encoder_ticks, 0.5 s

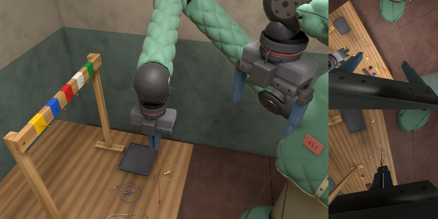R joints -26 134 40 115 127 -78 9, 642 -284 444, 0 1 -100, -60 80 0, 5. L joints 140 23 -95 99 -42 97 -102, 540 -60 664, 0 0 -100, 0 100 0, 110. Torso joints 623. Camera 917 134 981, -46 -62 -64, -80 60 0
1752,3569,2501,3358,3493,1156,2150,5,3646,2308,968,3179,1570,3152,883,110,623

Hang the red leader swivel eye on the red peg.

1763,3571,2525,3334,3513,1116,2124,0,3646,2308,968,3180,1570,3152,883,110,624
